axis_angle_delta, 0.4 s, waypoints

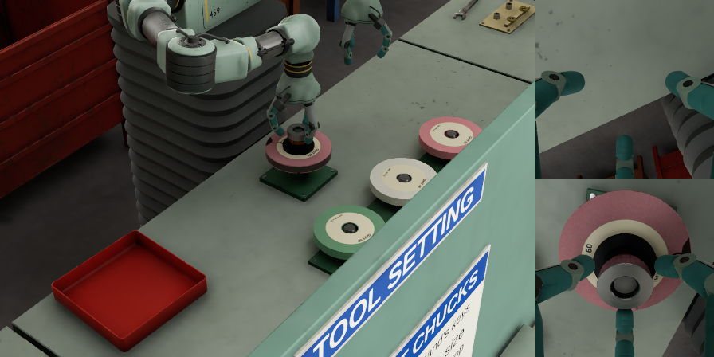R 407 -116 136, 0 0 -100, -95 33 0, 60, tips 0 -38 147, 33 19 146, -33 19 147. L 381 161 200, 0 0 -100, 0 -100 0, 80, tips 0 48 147, 41 -24 147, -41 -24 147. Base. Camera 1380 -1381 1226, -51 61 -61, 78 63 -3

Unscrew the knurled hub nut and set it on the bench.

right position: 0.0 0.0 0.0; rotation: 0.00 0.00 -1.00 60.7; gripper: 5.5; thumb: 0.0 0.6 0.0; index: -0.4 -0.2 0.0; middle: 0.4 -0.2 0.0
left position: 0.0 0.0 0.0; rotation: 0.36 -0.91 -0.19 0.1; gripper: 8.0; thumb: 0.0 0.0 -0.1; index: 0.0 0.0 0.0; middle: 0.0 -0.1 0.0
base: 0.0 0.0 0.0
